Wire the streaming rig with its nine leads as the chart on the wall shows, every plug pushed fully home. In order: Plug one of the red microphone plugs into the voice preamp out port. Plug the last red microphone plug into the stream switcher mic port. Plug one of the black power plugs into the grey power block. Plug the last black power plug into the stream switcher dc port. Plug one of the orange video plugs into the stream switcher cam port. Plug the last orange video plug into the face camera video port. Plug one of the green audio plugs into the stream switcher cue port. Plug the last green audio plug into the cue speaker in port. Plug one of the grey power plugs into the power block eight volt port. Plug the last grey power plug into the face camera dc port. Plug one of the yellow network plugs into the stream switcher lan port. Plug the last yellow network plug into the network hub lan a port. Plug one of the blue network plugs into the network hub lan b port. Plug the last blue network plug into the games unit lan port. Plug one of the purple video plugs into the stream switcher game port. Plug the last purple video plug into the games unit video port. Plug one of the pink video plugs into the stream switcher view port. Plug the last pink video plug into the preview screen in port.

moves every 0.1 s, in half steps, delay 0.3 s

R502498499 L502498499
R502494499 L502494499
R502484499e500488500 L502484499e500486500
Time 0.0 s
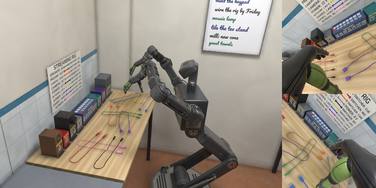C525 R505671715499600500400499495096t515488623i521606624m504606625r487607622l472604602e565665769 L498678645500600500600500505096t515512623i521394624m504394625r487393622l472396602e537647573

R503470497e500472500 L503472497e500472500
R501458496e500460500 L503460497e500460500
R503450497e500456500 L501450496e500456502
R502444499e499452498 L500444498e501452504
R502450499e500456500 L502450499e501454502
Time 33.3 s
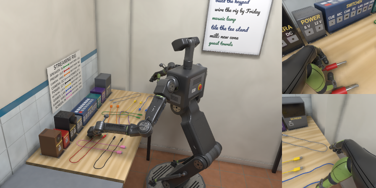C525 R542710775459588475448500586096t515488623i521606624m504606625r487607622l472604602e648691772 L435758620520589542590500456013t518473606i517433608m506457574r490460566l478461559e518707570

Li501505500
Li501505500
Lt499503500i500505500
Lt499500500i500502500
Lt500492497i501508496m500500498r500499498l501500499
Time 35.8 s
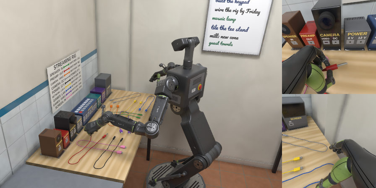C525 R541710775459588475448500586096t515488623i521606624m504606625r487607622l472604602e648691772 L428740605490590543597499524002t518466606i518443608m507454563r490457556l478458551e528703562

L492500473498462500500e494514515
L492500473498462500500
L489500475498464500500
L489502475499464498500
L490502473499464498500
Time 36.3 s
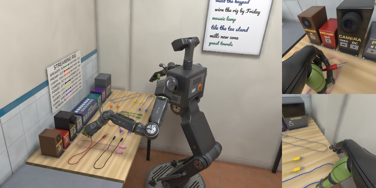C525 R541710775459588475448500586096t515488623i521606624m504606625r487607622l472604602e648691772 L424740597476590536583500555002t518466606i518443608m507454563r490457556l478458551e528708566

L490502473498462500500
L490502473498462500500
L492502473499464498500
L492502473499464498500
L489502475499464498500e471502520
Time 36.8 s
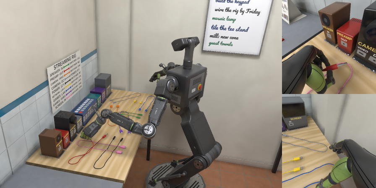C525 R541711775459588475448500586096t515488623i521606624m504606625r487607622l472604602e648691772 L421741590466591525560500580002t518466606i518443608m507454563r490457556l478458551e524712572

L487504475498464500500e466498521
L478512479500468500500
L470520487500474500500
L470524497500484498500
L473524502t501491495i502510494
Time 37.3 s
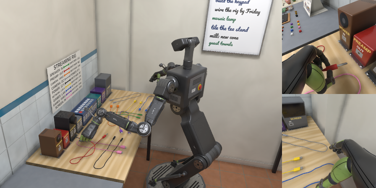C525 R541710775459588475448500586096t515488623i521606624m504606625r487607622l472604602e648691772 L417742582461591512530500595002t518466606i518443608m507454563r490457556l478458551e517714578

L483514502t501492496i502508495
hold
L502496500
hold
L502498500500500502500
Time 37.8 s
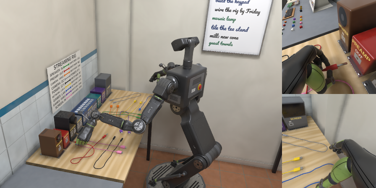C525 R541711775459588475448500586096t515488623i521606624m504606625r487607622l472604602e648691772 L410748581461592509521499598002t518466606i519443608m507454563r490457556l478458551e509713585

L495498503499498504500
L487498505500494508500
L482500508502492511500
L484500507500494510500
L487498505500496508500
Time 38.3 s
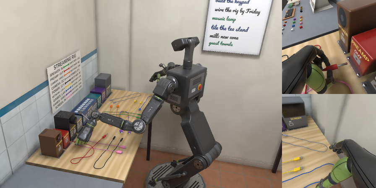C525 R541711775459588475448500586096t515488623i521606624m504606625r487607622l472604602e648691772 L409748581459591508519500598002t518466606i519443608m507454563r490457556l478458551e509714586

L487496503
L489498504
L489498504
L489498504
L491496502
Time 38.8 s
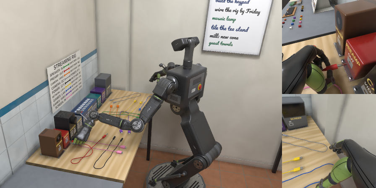C525 R541711775459588475448500586096t515488623i521606624m504606625r487607622l472604602e648691772 L404748583453588507515500599002t518466606i519443608m507454563r490457556l478458551e507714589

hold
L500496500
hold
hold
L493496503
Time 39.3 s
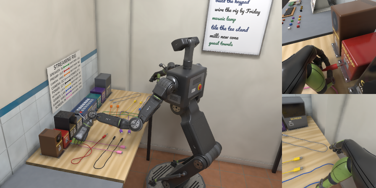C525 R541711775459588475448500586096t515488623i521606624m504606625r487607622l472604602e648691772 L402748583453588507515501599002t518466606i519443608m507454563r490457556l478458551e504713591

L485496505t501490495i501510494
L481496504t502489495i502511494
L480496506t502488494i502512494
L482496506t503486492i502514491
L486496507t502483490i497518487
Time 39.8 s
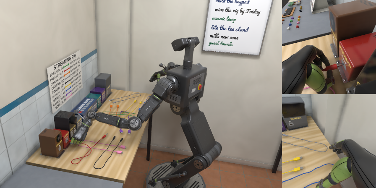C525 R541711775459588475448500586096t515488623i521606624m504606625r487607622l472604602e648691772 L400748584453588507515501599002t517466606i519443607m507454563r490457556l478458551e502712592

L486496507t505481489i498520484
L487498505t506480489i503521484
L485496505t508478487i505523483
L483496504
L480498506i505522484
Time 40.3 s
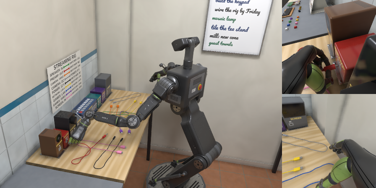C525 R542710775459588475448500586096t515488623i521606624m504606625r487607622l472604602e648691772 L397748585453588506515501599001t515465605i519443608m507454563r490457556l478458551e499711595

L480498506
hold
hold
L498498501501500504500
L500498502502500511500
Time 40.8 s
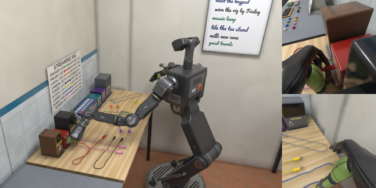C525 R542710775459588475448500586096t515488623i521606624m504606625r487607622l472604602e648691772 L394748585453588507515501599001t515465605i519443608m507454563r490457556l478458551e497709597

L502498500501500513500
L504496501502500511500
L502496500503500507500
L502496500
hold
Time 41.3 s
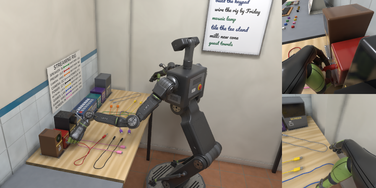C525 R541711775459588475448500586096t515488623i521606624m504606625r487607622l472604602e648691772 L394748585448585507515501599001t515465605i519443608m507454563r490457556l478458551e499711596

hold
Lt504488494i502513492
Lt500499500i500501500
Lt499502500i499498500
Lt499505501i497497499
Lt501508500i499492499m500501503r500501502l500501501
